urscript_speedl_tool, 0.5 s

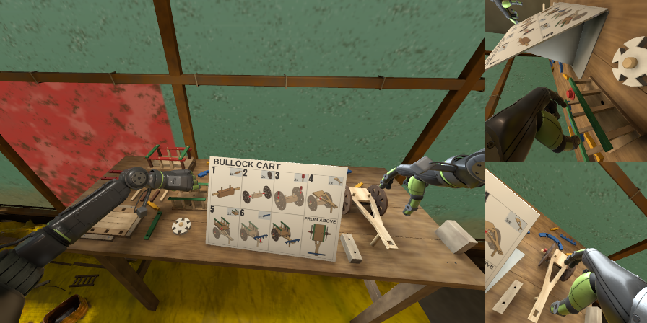R 428 366 338, 0 100 0, 9 0 100, 80, tips 15 -1 124, 23 94 126, 6 94 125, -10 40 66, -22 39 59. L -215 495 519, 3 70 71, -100 0 4, 41, tips 15 -8 124, 15 -85 125, 6 -44 74, -10 -40 66, -22 -39 59. Base. Camera 580, 0 58 81, 100 0 0

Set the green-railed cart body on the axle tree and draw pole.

speedl(in_tool([0.000, 0.000, 0.000, 0.00, 0.00, 0.00]), a=5) # right
rq_move(41) # right
set_thumb([0.000, 0.000, 0.000]) # right
set_index([0.000, 0.000, 0.000]) # right
set_middle([0.000, 0.000, 0.000]) # right
set_ring([0.000, 0.000, 0.000]) # right
set_little([0.000, 0.000, 0.000]) # right
speedl(in_tool([0.019, -0.002, 0.032, 0.00, 0.00, 0.00]), a=5) # left
rq_move(146) # left
set_thumb([0.000, 0.000, 0.000]) # left
set_index([0.000, 0.000, 0.000]) # left
set_middle([0.000, 0.000, 0.000]) # left
set_ring([0.000, 0.000, 0.000]) # left
set_little([0.000, 0.000, 0.000]) # left
set_base([0.000, 0.000, 0.000])
